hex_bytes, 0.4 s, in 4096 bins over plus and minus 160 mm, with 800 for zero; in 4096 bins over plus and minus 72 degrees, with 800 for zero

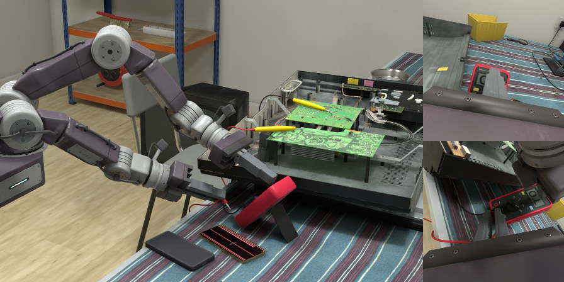R 28 798 1545, 91 40 16, 42 -75 -52, 9. L 148 720 1493, 76 35 -54, -58 0 -82, 0. Camera 866, 1 39 92, 100 -1 0

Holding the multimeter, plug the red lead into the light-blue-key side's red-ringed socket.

800800800800800800FEF80A8078057DC70B8099CC
